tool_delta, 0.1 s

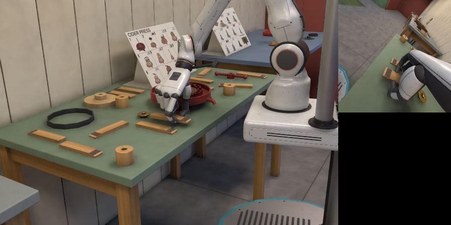R 14 530 1357, -2 100 -2, -54 -3 -84, 16, tips 24 40 154, 26 92 156, 9 64 89, -14 61 80, -31 59 73. Base. Camera 1302, -1 34 94, 100 3 0

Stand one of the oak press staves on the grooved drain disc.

R486488454499500505485t502514495i502486494m500500500r500501500l501500500
